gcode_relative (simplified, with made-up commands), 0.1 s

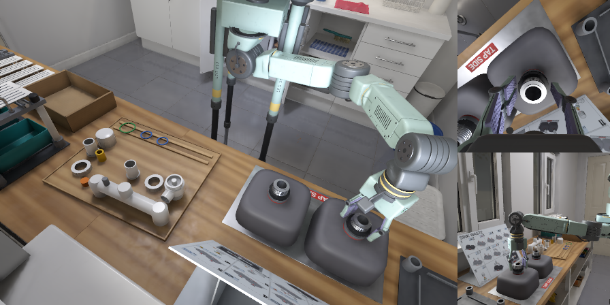R 689 430 123, 0 0 -100, 72 69 0, 64. Base. Camera 1087 167 659, -68 -15 -72, -29 95 7

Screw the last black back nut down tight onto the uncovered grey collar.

G91 G1 X0.0 Y0.0 Z0.0 A0.0 B0.0 C11.8 S63.6
